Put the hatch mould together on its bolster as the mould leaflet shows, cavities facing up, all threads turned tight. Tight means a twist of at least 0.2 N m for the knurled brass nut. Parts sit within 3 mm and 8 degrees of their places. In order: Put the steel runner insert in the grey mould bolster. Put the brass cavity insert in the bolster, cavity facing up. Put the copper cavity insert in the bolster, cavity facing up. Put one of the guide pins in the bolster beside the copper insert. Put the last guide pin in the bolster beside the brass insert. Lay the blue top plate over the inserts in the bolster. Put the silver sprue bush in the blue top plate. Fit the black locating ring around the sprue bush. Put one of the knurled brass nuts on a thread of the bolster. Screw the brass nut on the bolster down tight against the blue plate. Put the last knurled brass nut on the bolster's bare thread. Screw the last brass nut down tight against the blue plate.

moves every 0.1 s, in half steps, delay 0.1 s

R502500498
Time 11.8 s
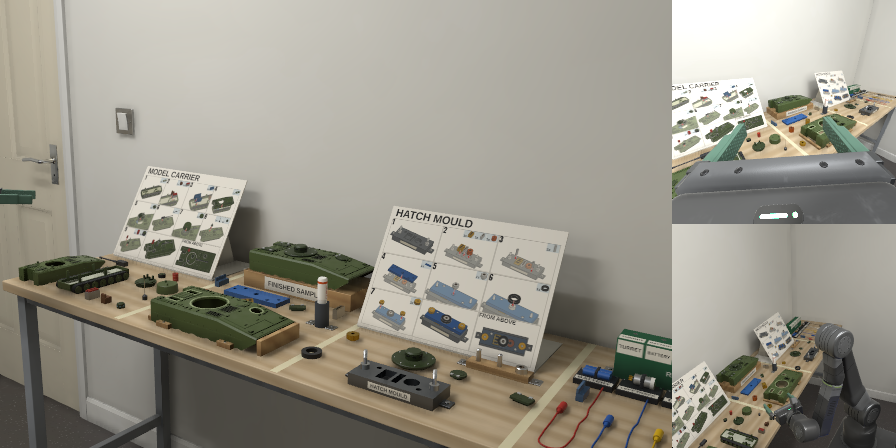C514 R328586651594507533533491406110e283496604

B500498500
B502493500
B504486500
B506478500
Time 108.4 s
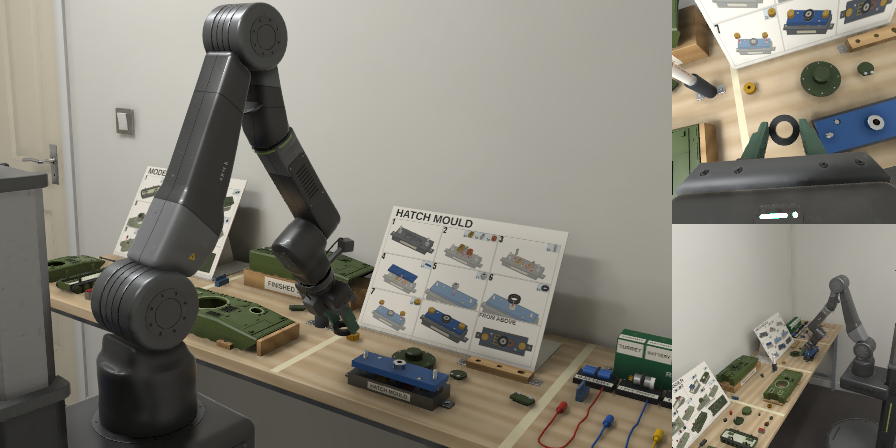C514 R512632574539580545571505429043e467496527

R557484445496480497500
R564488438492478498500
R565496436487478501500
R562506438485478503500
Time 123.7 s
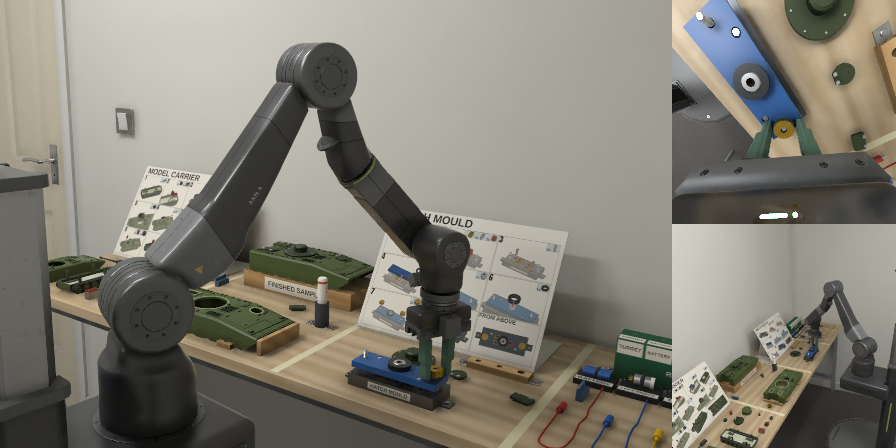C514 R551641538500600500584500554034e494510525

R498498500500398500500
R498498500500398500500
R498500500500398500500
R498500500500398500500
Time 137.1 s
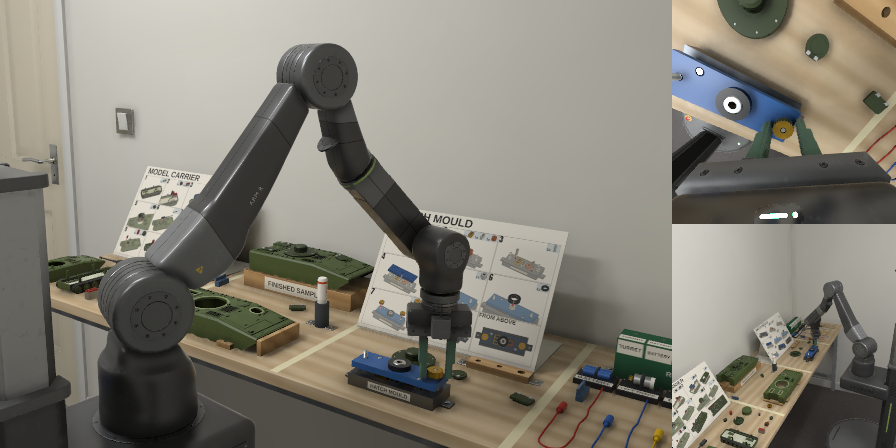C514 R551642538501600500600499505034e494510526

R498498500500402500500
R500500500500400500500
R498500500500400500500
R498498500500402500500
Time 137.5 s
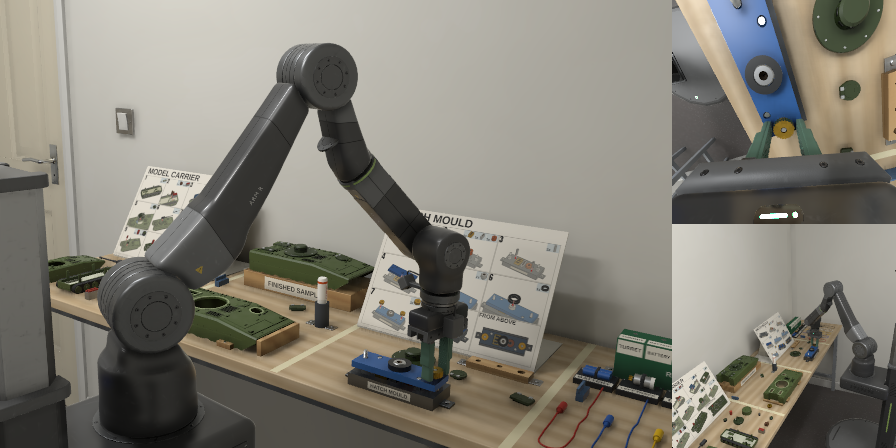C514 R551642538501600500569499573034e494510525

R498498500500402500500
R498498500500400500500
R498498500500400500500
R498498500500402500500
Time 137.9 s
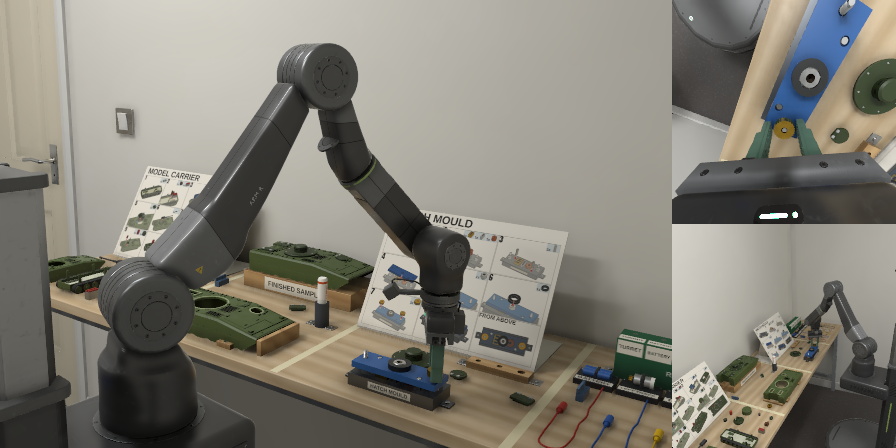C514 R551642538500600501499499600034e494510525

R498498500500402500500
R498498500500400500500
R498498500500400500500
R498500500500402500500
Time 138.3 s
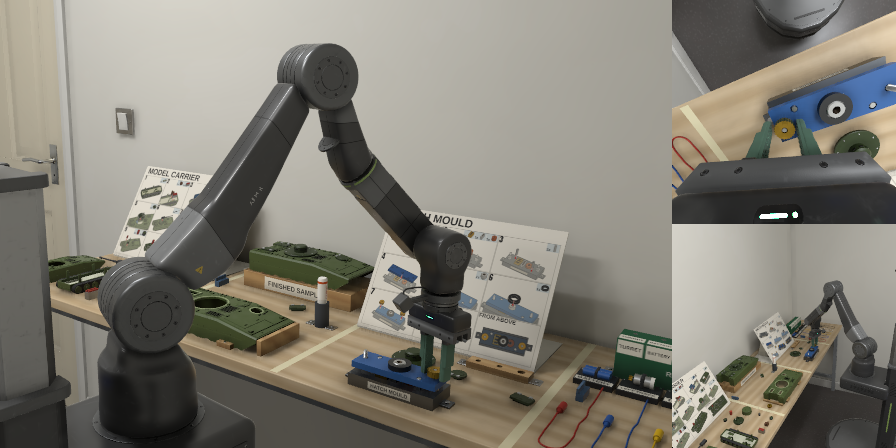C514 R551642538499600501431499572034e495510525

R498500500500402500500
R498498500500400498500
R498498500500400498500
R496498499500424500500
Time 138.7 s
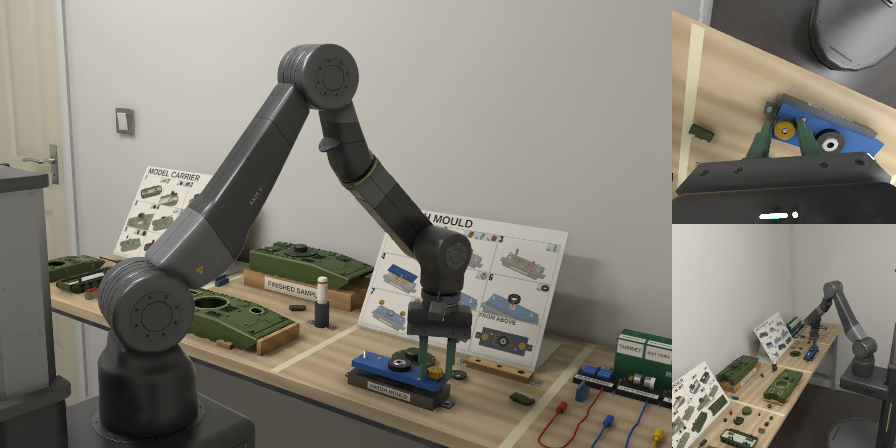C514 R551642538500600500400500504034e495510525

R498498500500464500500
R498498500
hold
R498498500500500500466
hold
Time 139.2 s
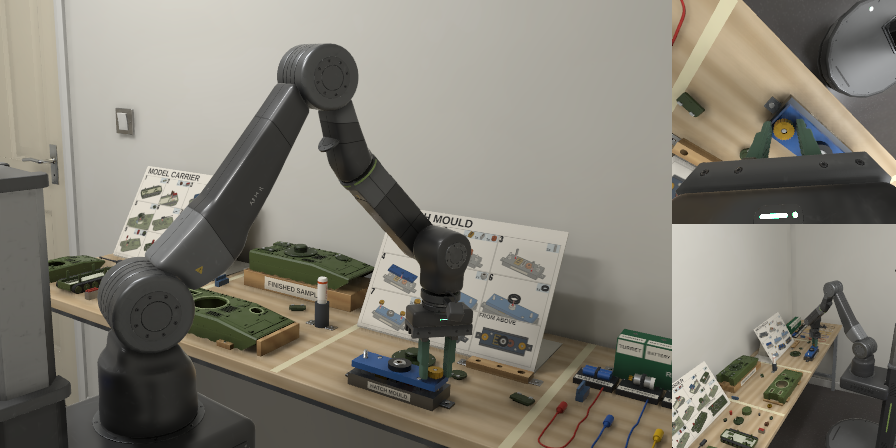C514 R551642538499600500402499479034e495510525

hold
hold
hold
hold
R498498500500524500500
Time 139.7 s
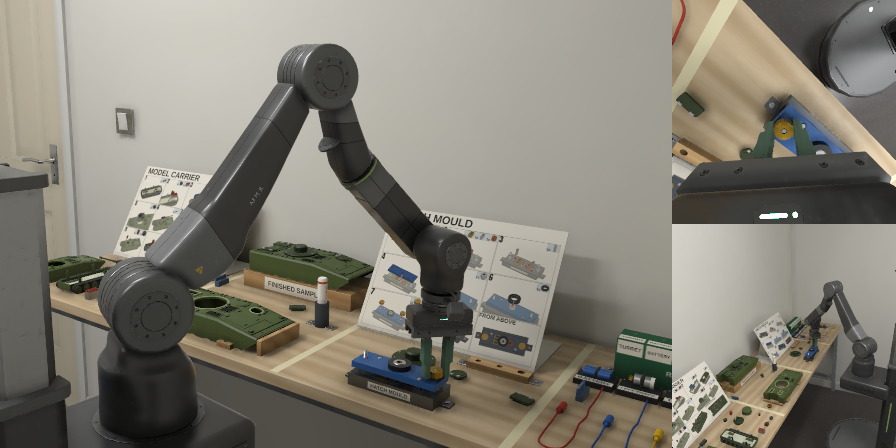C514 R550642538499600500402499479026e495510525

R498498500500564500500
R498500500500590500500
R498500500500598500500
R498500500500600500500
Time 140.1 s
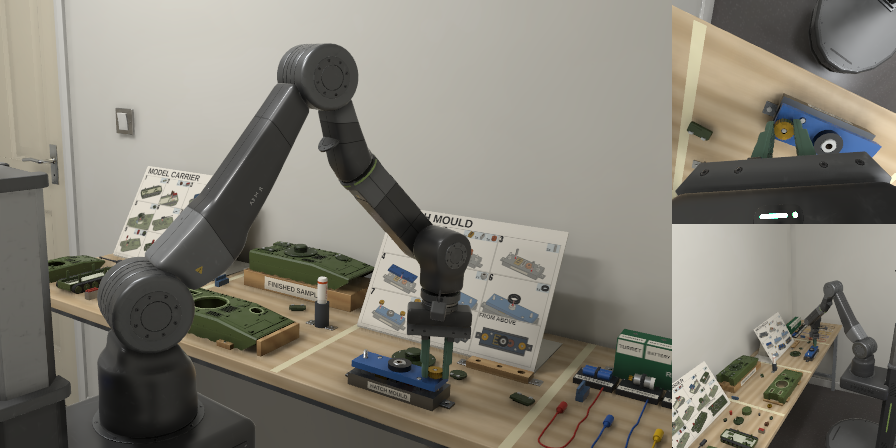C514 R550642538499600500402499520025e495510525

R500498500500600500500
R500498500500598500500
R500498500500598500500
R500500500500600500500
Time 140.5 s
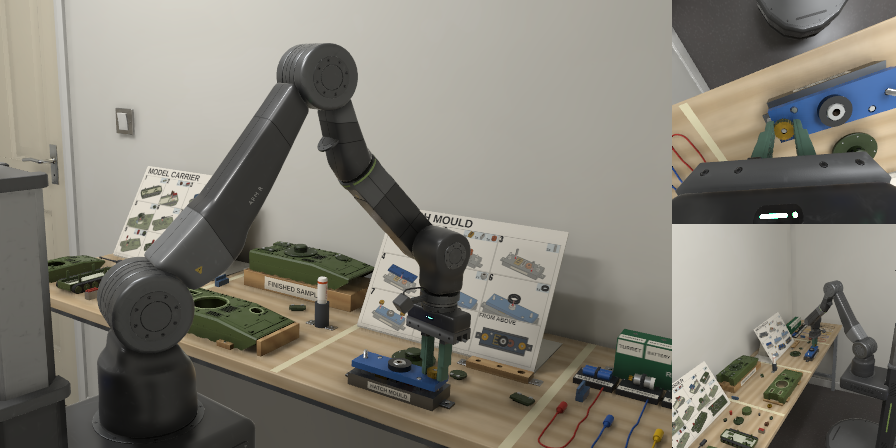C514 R550642538500600501443499582025e494510525

R500500500500600500500
R500500500500598500500
R500500498500598500500
R500500498500600500500
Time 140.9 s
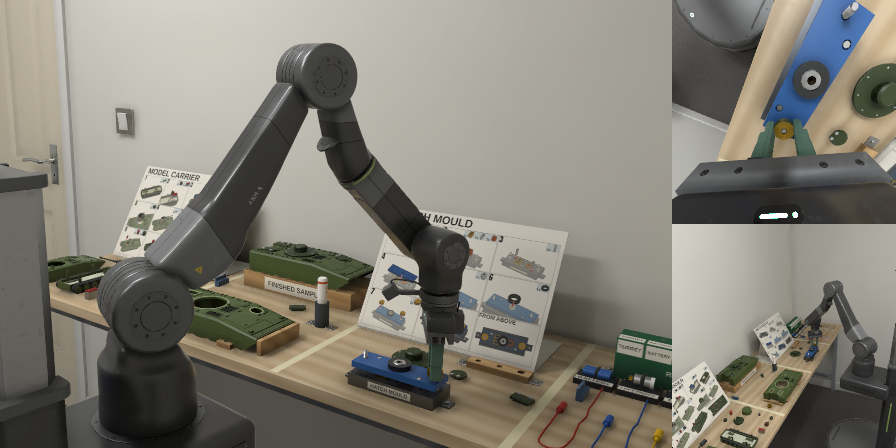C514 R550642538500600501515499599025e494510525

R500498498500600500500
R500498498500600500500
R500498498500600500500
R500498498500598500500
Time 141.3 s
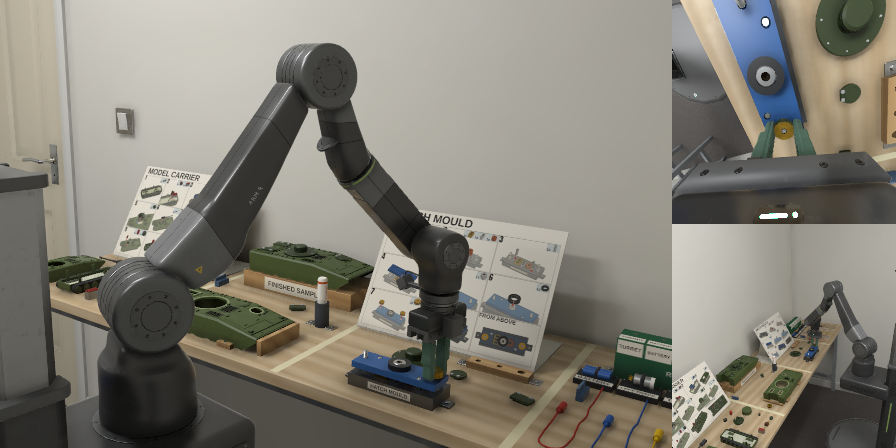C514 R550642539501600500579499561025e494510526

R498500498500598500500
R498500498500600500500
R498500498500600500500
R498500498500598500500
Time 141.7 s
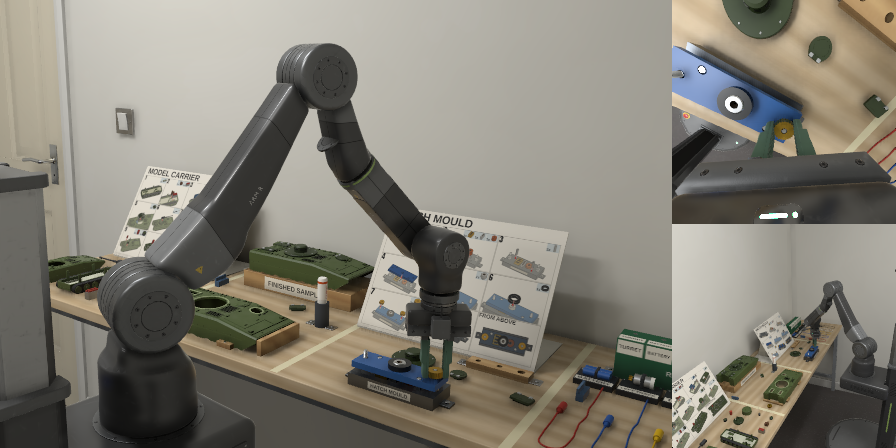C514 R551642539501600500599499489025e494510526

R498498498500598500500
R498498498500578500500
R498498498500538500500
hold
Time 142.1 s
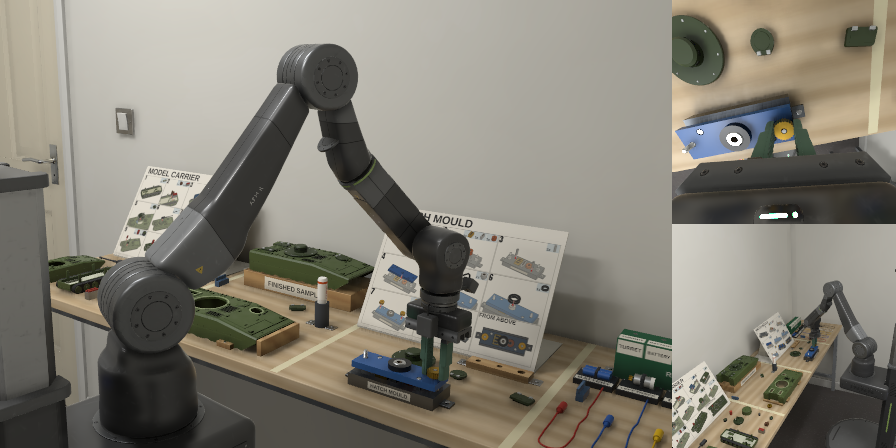C514 R551642538500600500570499428025e494510526

hold
R498498498500498500510
R498498498500498500509
hold
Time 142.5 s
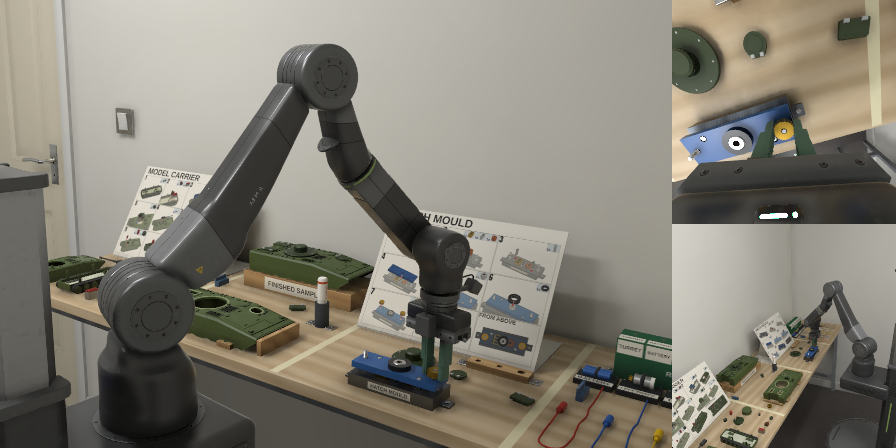C514 R551642538500600500567499425027e494510526

hold
R498500500500492500500
R496500499500458500500
R498498500500420500500
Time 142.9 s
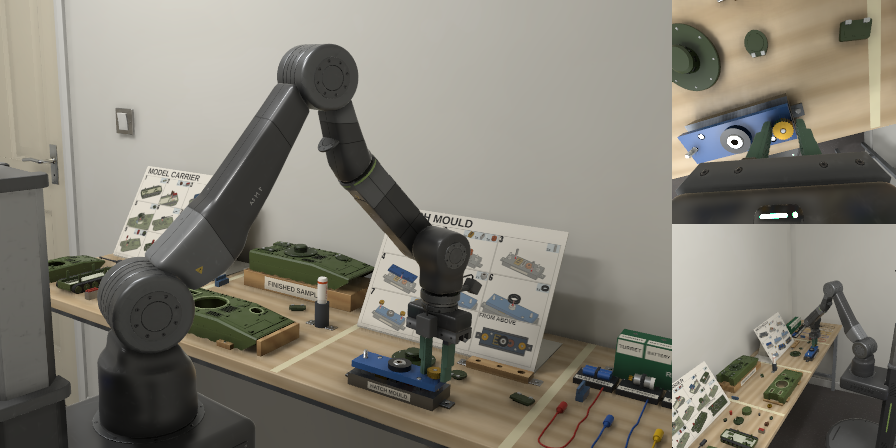C514 R551642538500600500572500430034e495510526

R498498500500404500500
R498498500500402500500
R498498500500400500500
R498498500500400500500
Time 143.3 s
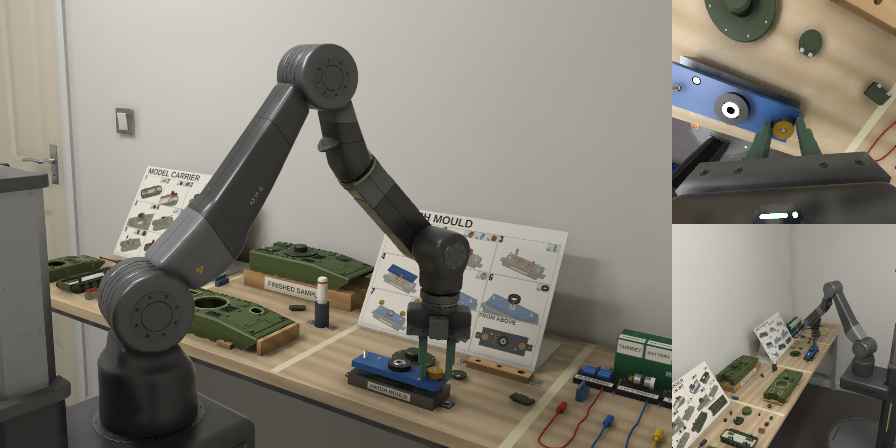C514 R551642538500600500600500495034e495510526

R498498500500402500500
R498498500500402500500
R498500500500400500500
R498500500500400500500
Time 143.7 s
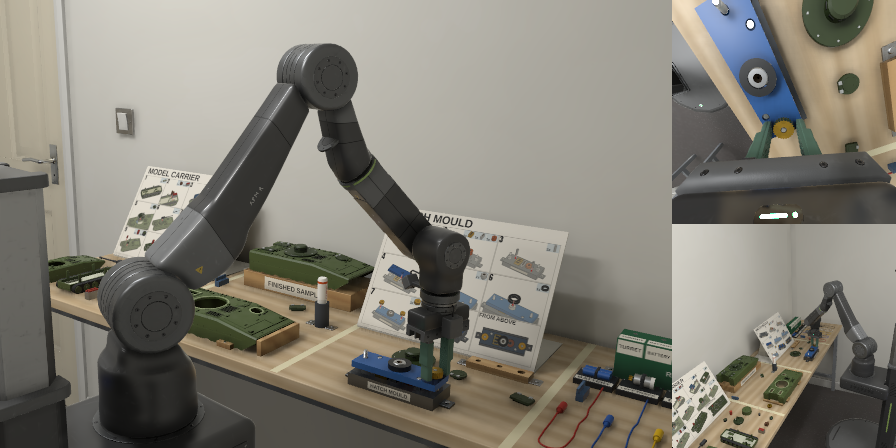C514 R551642538501600500575500566034e494510526

R498498500500402500500
R498498500500402500500
R498498500500400500500
R496498499500400500500
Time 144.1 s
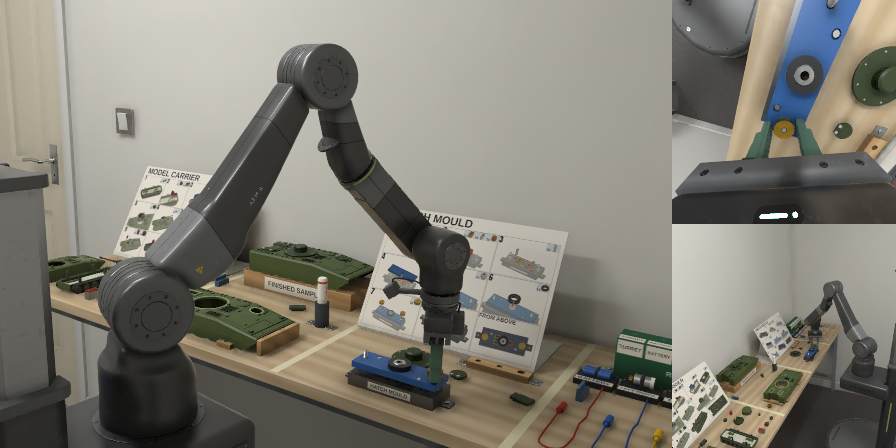C514 R551642538500600500509500600034e495510526

R496498499500402500500
R498498500500402500500
R498498500500400500500
R498500500500400500500
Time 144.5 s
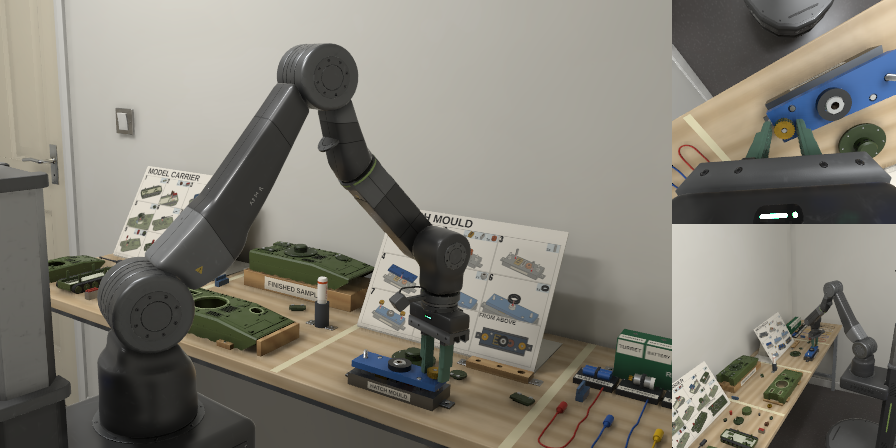C514 R551642538500600501438500578034e495510525

R498500500500402500500
R498498500500402500500
R498498500500400500500
R498498500500408500500
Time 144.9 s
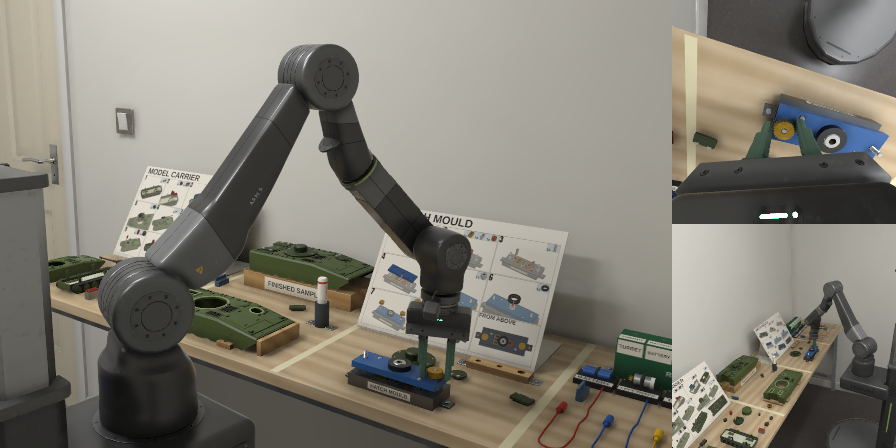C514 R550642538499600500401499514034e495510526

R498498500500444500500
R498498500500480498500
hold
R498498500500500500466
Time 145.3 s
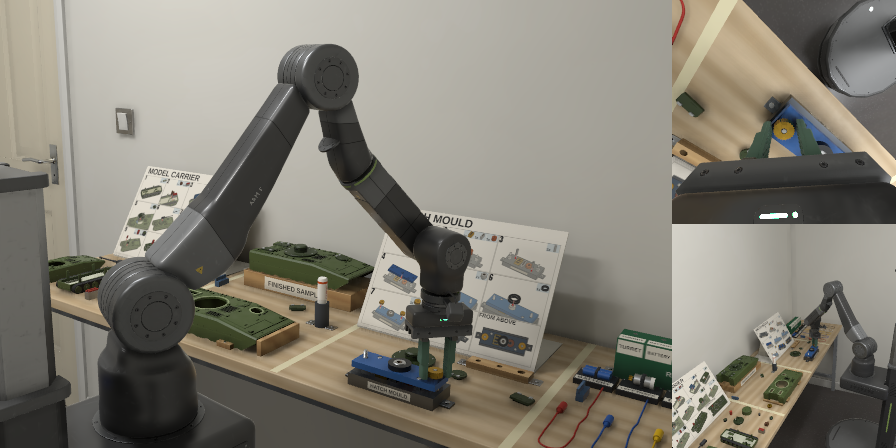C514 R550642538500600500402500479034e495510526

hold
hold
hold
hold
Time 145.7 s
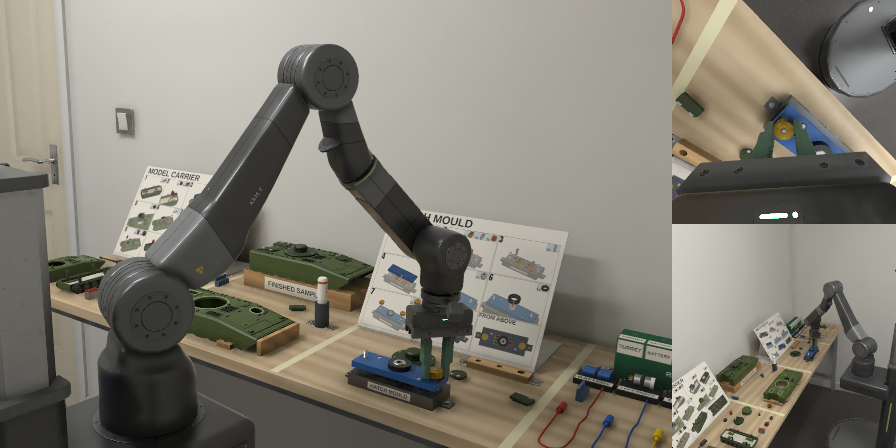C514 R550642538499600500402499479026e495510526

hold
R498498500500508500500
R498498500500542500500
R498498500500580500500
R498498500500596500500
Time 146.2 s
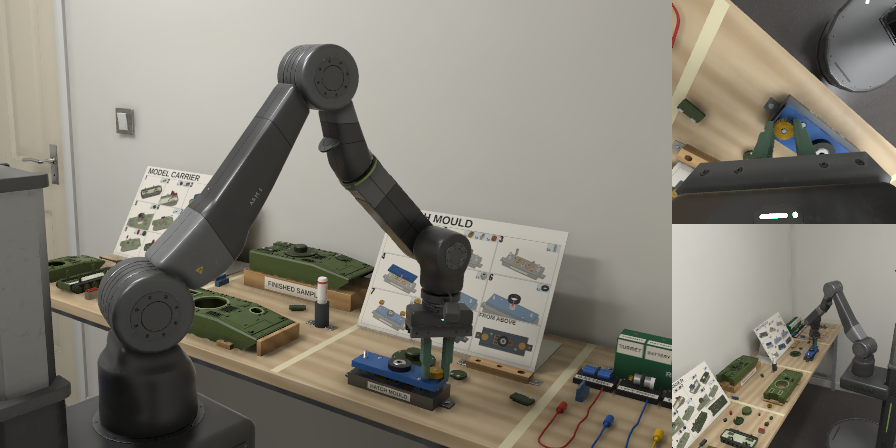C514 R550642538499600500400499493025e495510526

R498498500500598500500
R498498500500598500500
R500498500500600500500
R500498500500600500500
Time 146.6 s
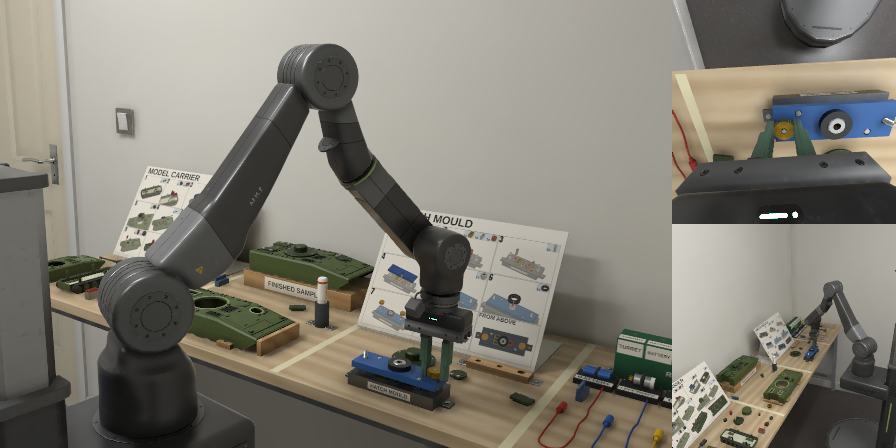C514 R550642538500600501422499562025e495510525

R500498500500598500500
R500498500500598500500
R500498500500598500500
R500498500500598500500
